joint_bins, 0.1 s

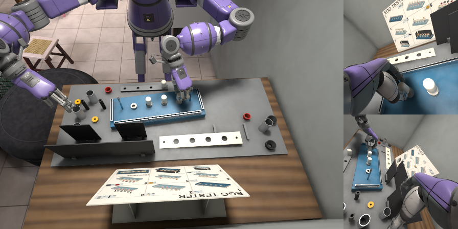R joints 113 55 -66 67 106 -82 -46, 593 -317 233, 0 0 -100, 53 85 0, 96, tips 15 -12 123, 23 106 124, 6 106 125, -10 40 66. L joints 111 40 -93 120 47 -99 109, 497 130 102, 0 0 -100, -87 -50 0, 20, tips 15 -29 124, 24 -65 125, 6 -64 125, -10 -41 66. Torso joints 411. Base. Camera 989 58 797, -49 4 -87, 6 100 1

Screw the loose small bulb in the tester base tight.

128 128 128 128 128 128 128 255 128 128 128 128 128 128 128 128 128 128 128 128 129 140 127 134 124 153 96 10 128 128 128 128 128 128 128 128 128 128 128 127 128 128 128 128
